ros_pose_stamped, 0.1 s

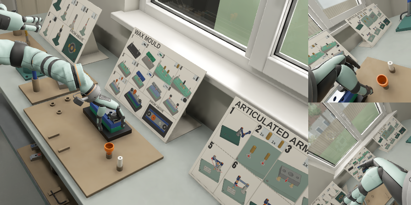R 352 100 501, 20 96 -17, 88 -26 -40, 81, tips 13 -10 103, 18 89 104, 3 90 105. L 584 80 114, 4 -28 -96, -100 4 -6, 40, tips 13 -3 104, 13 -75 105, 5 -36 62. Camera 419 -736 827, 28 76 -59, 95 -29 9
right_pose: {position: {x: 0.3522, y: 0.0999, z: 0.5015}, orientation: {x: -0.682, y: -0.350, z: -0.404, w: 0.499}}
right_gripper: {position: 0.0806}
right_thumb: {thumb_x: 0.0126, thumb_y: -0.0103, thumb_z: 0.1033}
right_index: {index_x: 0.0178, index_y: 0.0890, index_z: 0.1043}
right_middle: {middle_x: 0.0034, middle_y: 0.0896, middle_z: 0.1053}
left_pose: {position: {x: 0.5843, y: 0.0804, z: 0.1141}, orientation: {x: 0.683, y: -0.717, z: 0.117, w: 0.080}}
left_gripper: {position: 0.0402}
left_thumb: {thumb_x: 0.0127, thumb_y: -0.0029, thumb_z: 0.1045}
left_index: {index_x: 0.0127, index_y: -0.0752, index_z: 0.1052}
left_middle: {middle_x: 0.0051, middle_y: -0.0362, middle_z: 0.0622}

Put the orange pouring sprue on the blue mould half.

right_pose: {position: {x: 0.3522, y: 0.0999, z: 0.5015}, orientation: {x: -0.681, y: -0.350, z: -0.405, w: 0.499}}
left_pose: {position: {x: 0.5773, y: 0.0613, z: 0.1031}, orientation: {x: 0.651, y: -0.754, z: 0.070, w: 0.046}}
left_gripper: {position: 0.0403}
left_thumb: {thumb_x: 0.0133, thumb_y: -0.0030, thumb_z: 0.1039}
left_index: {index_x: 0.0121, index_y: -0.0757, index_z: 0.1052}
left_middle: {middle_x: 0.0051, middle_y: -0.0362, middle_z: 0.0623}
